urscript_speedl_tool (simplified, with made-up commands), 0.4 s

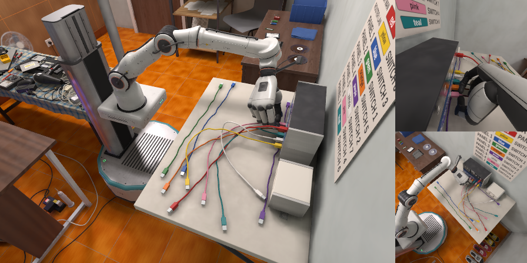R 277 669 644, 34 89 -30, -57 -6 -82, 0, tips 23 52 155, 31 79 158, 9 61 99, -14 57 89, -30 57 80. Base. Camera 698, -4 73 68, 100 5 0

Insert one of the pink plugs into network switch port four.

speedl(in_tool([0.011, -0.003, 0.004, 0.00, 0.00, 0.00]), a=5)
rq_move(255)
set_thumb([0.000, 0.000, 0.000])
set_index([0.000, 0.000, 0.000])
set_middle([0.000, 0.000, -0.013])
set_ring([-0.002, 0.002, -0.011])
set_little([-0.001, 0.002, -0.006])
set_base([-0.001, 0.000, 0.000])
